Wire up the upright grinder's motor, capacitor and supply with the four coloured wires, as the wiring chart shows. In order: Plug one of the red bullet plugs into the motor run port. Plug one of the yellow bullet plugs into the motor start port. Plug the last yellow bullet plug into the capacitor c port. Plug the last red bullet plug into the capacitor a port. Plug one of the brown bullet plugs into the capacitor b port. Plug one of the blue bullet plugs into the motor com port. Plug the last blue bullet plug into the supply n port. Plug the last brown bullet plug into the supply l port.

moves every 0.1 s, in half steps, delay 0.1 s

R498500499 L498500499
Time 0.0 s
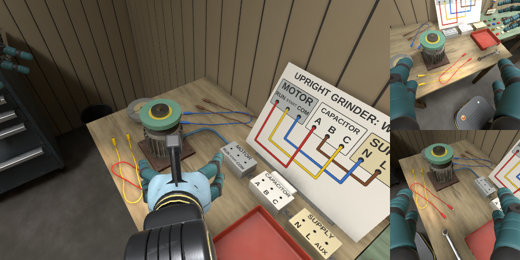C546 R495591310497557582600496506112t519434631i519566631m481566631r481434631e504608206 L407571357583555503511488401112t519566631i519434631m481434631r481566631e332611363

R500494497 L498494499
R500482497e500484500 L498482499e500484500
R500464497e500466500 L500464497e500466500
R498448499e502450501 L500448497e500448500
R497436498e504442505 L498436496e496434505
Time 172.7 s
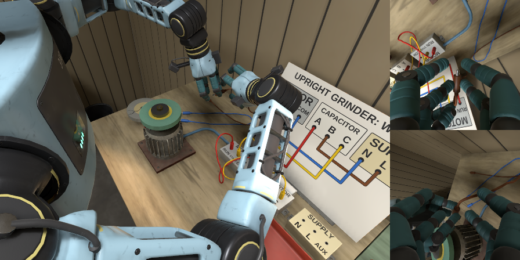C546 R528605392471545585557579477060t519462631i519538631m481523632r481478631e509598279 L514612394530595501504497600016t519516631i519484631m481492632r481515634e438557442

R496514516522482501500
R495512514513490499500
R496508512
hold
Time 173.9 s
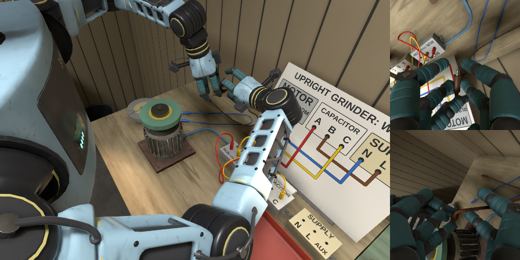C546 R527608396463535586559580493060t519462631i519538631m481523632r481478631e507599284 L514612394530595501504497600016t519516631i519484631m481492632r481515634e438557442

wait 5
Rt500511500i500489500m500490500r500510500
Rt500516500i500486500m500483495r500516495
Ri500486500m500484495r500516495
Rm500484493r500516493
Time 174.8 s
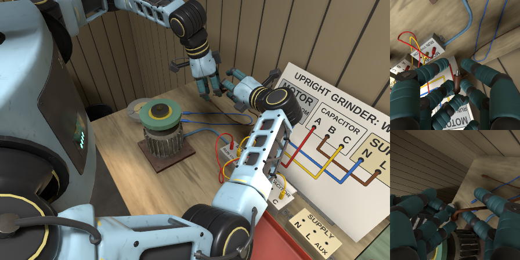C546 R527608396463535586559580493039t519474631i519529632m481512630r481488629e507599284 L514612394530595501504497600016t519516631i519484631m481492632r481515634e438557442

Rm500485492r500515492
Rm500485492r500515492
L497498498501500498500
hold
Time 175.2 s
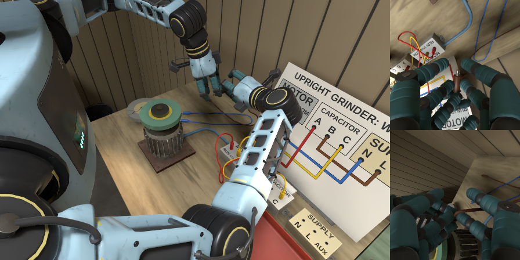C546 R527608396463535586559581493029t519478631i519523631m481509628r481491628e507599284 L514612394530595501504497600016t519516631i519484631m481492632r481515634e438557442

hold
hold
Lm500506498r500493498
L500498497m500501500r500499500
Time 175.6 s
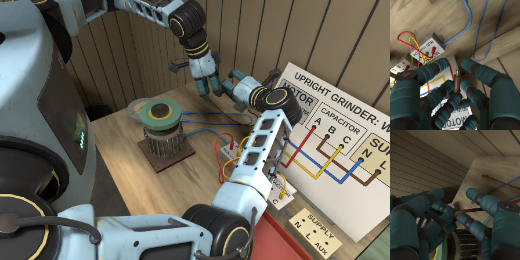C546 R527608396463535586559581493029t519478631i519523631m481509628r481491628e507599284 L514612394530595502504497600016t519516631i519484631m481492632r481515634e438557442

Lt500502500i500498500m500498500r500502500
Lt500504500i500496500m500496499r500504499
Lt500508500i500492500m500489499r500510498
Lt500509500i500491500m500483499r500513497
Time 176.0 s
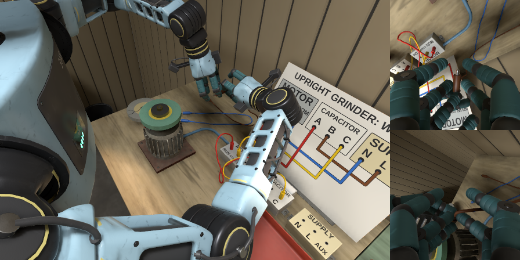C546 R527608396463535586559581493029t519478631i519523631m481509628r481491628e507599284 L514612394530595502504497600023t519520631i519480631m481487632r481519634e438557442

Lt500506500i500494500m500487500r500508498
Lr500503498
Lr500499499
hold
L497494498
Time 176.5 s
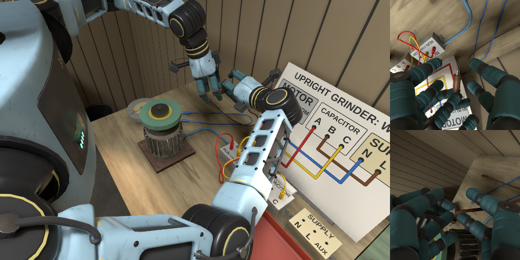C546 R527608396463535586559580493029t519478631i519523631m481509628r481491628e507599284 L514612394530595502504497600035t519526631i519475631m481475631r481526631e438557442

L494482498
L490464497r500499500
L485444497
R500500490 L478442504499500504500
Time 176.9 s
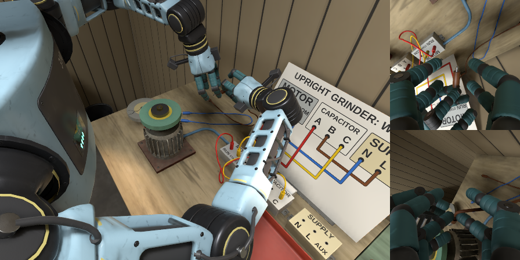C546 R527608396463535586559580493029t519478631i519523631m481509628r481491628e507599284 L513607394531595502504497600035t519526631i519475631m481475631r481526631e437556442

R510498473500504497500 L471464523499500512500
R522500449498510489500 L468496544499498519500
R533502423498522476500 L469528557499496522500
R538506406496530465500 L472548559499496522500
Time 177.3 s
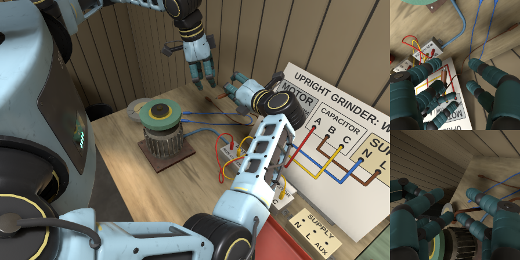C546 R530608389470538587563577489029t519478631i519523631m481509628r481491628e508601277 L508604400523597501504498600035t519526631i519475631m481475632r481526631e432554443

R538508399492538457500e497516377 L474558560499496519500
R537510401489540453500 L476562557500498517500
R537512408488540452500 L476564557499498514500
R536512412485540452500 L478566555499498514500
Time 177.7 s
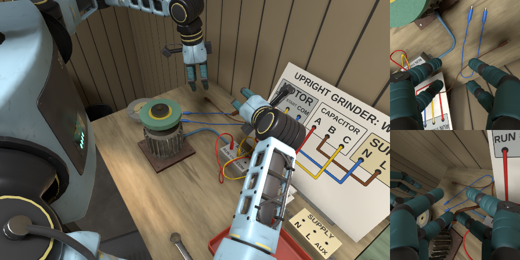C546 R538611373501547588576557469029t519478631i519523631m481509628r481491628e506603257 L503615411512599500502500600035t519526631i519475631m481475631r481526631e428557444

R537516418485540452500 L480568555501498513500
R534522421482542453500 L481570553501498513500
R534530421479542453500 L481570550502498511500
R534538421477542454500 L481570550502498511500
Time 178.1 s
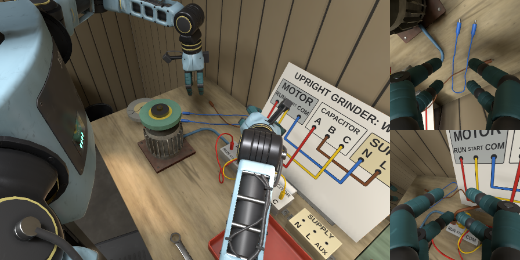C546 R545614359535550579578532446029t519478631i519522631m481509628r481491628e500606246 L500627420504600500501500600035t519526631i519475631m481475631r481526631e426559444

R534548421474542454500 L481572548502498511500
R535558424474542457500 L483570544500498510500
R537564435478536465500e450528491 L484564536500498507500e510508497
R539560449483528473500 L487554528
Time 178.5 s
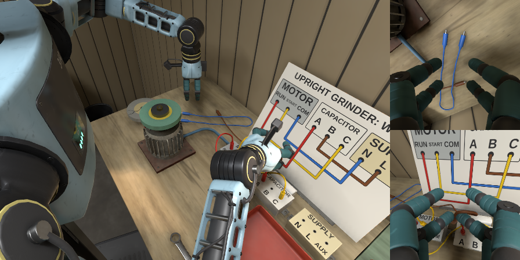C546 R552623347563548561568504427029t519478631i519522631m481509628r481491628e491611242 L497639428498600499500501600035t519526631i519475631m481475632r481526631e427562443

R539548469 L490540517
R532532483 L493526510502500501500
R520516492 L495514504
hold
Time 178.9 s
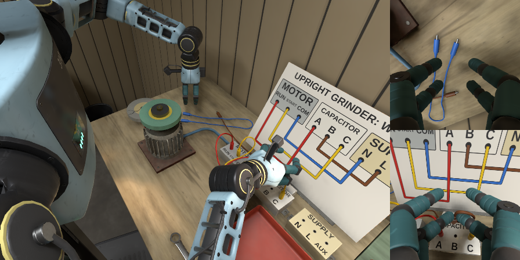C546 R557630343570546555563497422029t519478631i519522631m481509628r481491628e489612242 L496645431497600499500501600035t519526631i519475631m481475632r481526631e427563443

hold
R498500499 L500498497
hold
hold
R495508496494500501500
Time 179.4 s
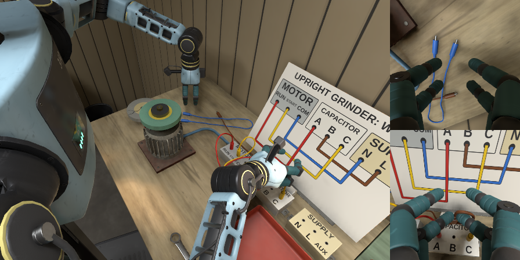C546 R558630343570546554563497422029t519478631i519522631m481509628r481491628e489612243 L496645431497600500500500600035t519526631i519475631m481475632r481526631e427563443

R490518493488500503500
R487526491484500506500
R487530491482500504500
R487530493485500504500
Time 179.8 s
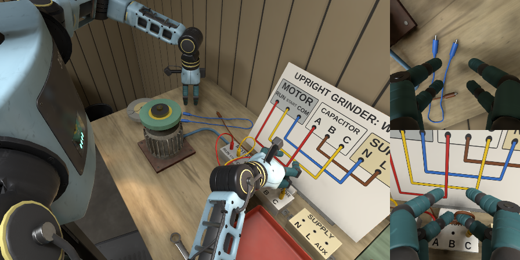C546 R556633342569551551563493422029t519478631i519522631m481509628r481491628e489612243 L496645431497600500500500600035t519526631i519475631m481475632r481526631e427563443

R491532496490500503500
R494530495
R497530498497500500500e499500502
R498528496
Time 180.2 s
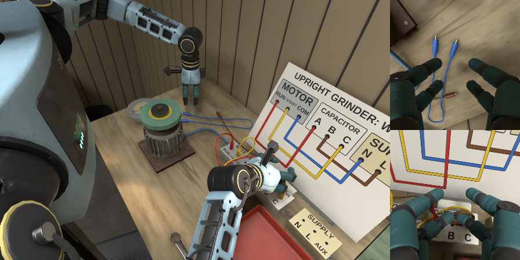C546 R555639341568555548563489423029t519478631i519522631m481509628r481491628e488613244 L496645431497600500500500600035t519526631i519475631m481475632r481526631e427563443

R500522497
R498516499
hold
hold
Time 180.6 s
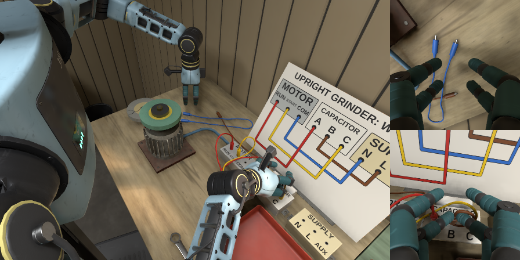C546 R555642341569555548563489423029t519478631i519522631m481509628r481491628e488613244 L496645431497600500500500600035t519526631i519475631m481475632r481526631e427562443

R500504497
hold
hold
R500506497
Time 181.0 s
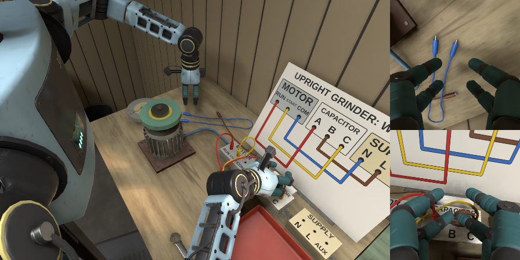C546 R555642342569555548563489423029t519478631i519522631m481509628r481491628e488613244 L496645431497600500500500600035t519526631i519475631m481475632r481526631e427563443

R500510497
hold
hold
hold
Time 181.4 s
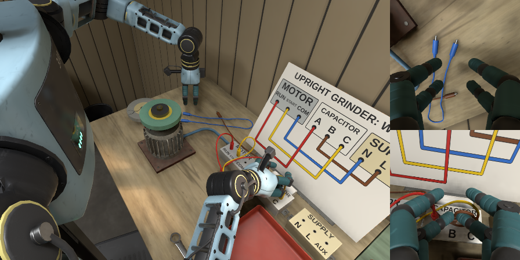C546 R555643342569555548563488423029t519478631i519522631m481509628r481491628e488613244 L496645431497600500500500600035t519526631i519475631m481475632r481526631e427563443

R502512497
R502516497
R502520497
R501522498
R502522497
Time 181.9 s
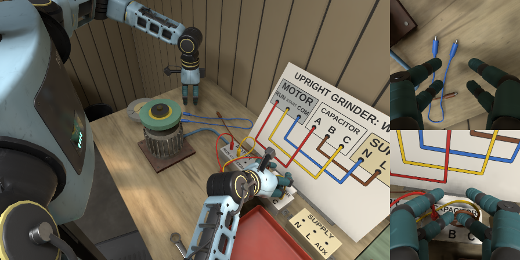C546 R555643342569554548563488423029t519478631i519522631m481509628r481491628e488613245 L496645431497600500500500600035t519526631i519475631m481475632r481526631e428563443

hold
hold
hold
R499518492
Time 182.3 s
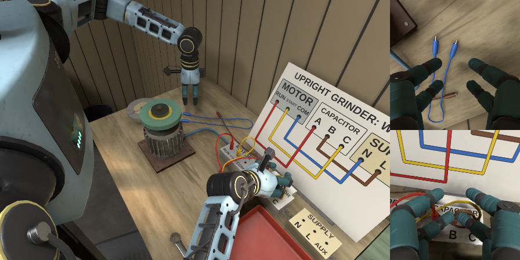C546 R555644342569554548563489423029t519478631i519522631m481509628r481491628e488613245 L496645431497600500500500600035t519526631i519475631m481475632r481526631e428563443

R496516492
R494516491
R493516490
hold
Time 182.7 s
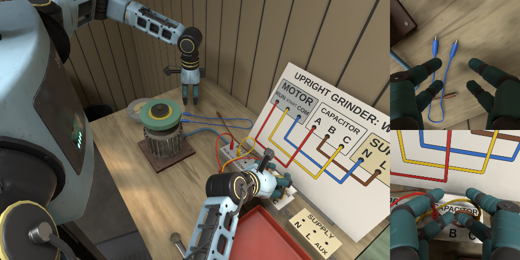C546 R554644341569554548563489423029t519478631i519522631m481509628r481491628e487614244 L496645431497600500500500600035t519526631i519475631m481475632r481526631e428563443

hold
hold
R501514496
R504514498
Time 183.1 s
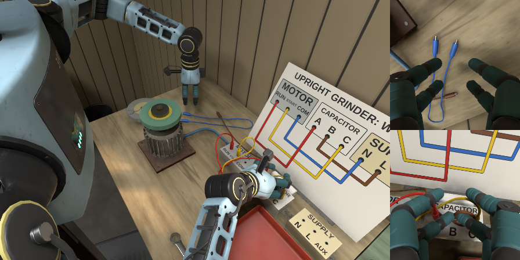C546 R554644341569554548563489423029t519478631i519522631m481509628r481491628e487614244 L496645431497600500500500600035t519526631i519475631m481475632r481526631e428563443

R506516499
R507516500
R507516500
R510516500
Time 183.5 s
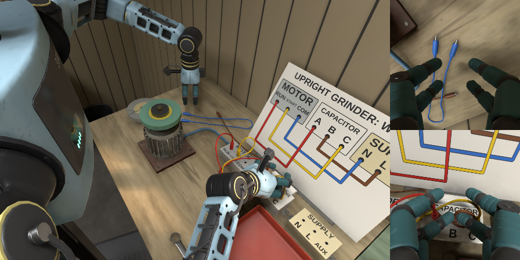C546 R555644342569554548563489423029t519478631i519522631m481509628r481492627e487614245 L496645431497600500500500600035t519526631i519475631m481475632r481526631e428563443

R510514500
R510514500
hold
hold
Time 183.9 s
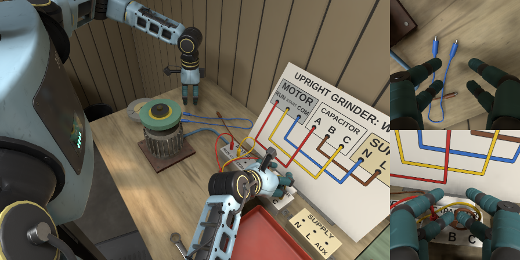C546 R556644342569555548563489423029t519478631i519522631m481509628r481491627e488614246 L496645431497600500500500600035t519526631i519475631m481475632r481526631e428563443

R504514498
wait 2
R497504493504500505500
R495496489509500509500
R495492489513500512500
